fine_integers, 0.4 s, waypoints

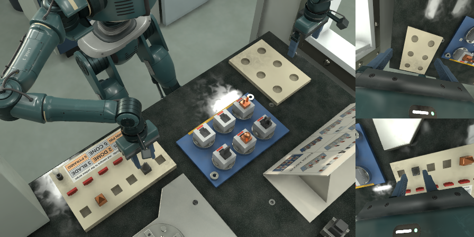R 463 -312 98, 17 -3 -98, -12 -99 1, 41. L 562 302 184, 0 0 -100, -8 -100 0, 110. Base. Camera 887 -568 1085, -39 36 -85, 71 71 -2
46257,-31176,9810,31041,-1929,2697,4054,56197,30214,18414,-31347,1200,25,11000,0,0,0

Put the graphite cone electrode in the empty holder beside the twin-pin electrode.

45995,-31182,4277,31036,-1933,2684,4054,56204,30206,18404,-31339,1214,43,11000,1,-5,0
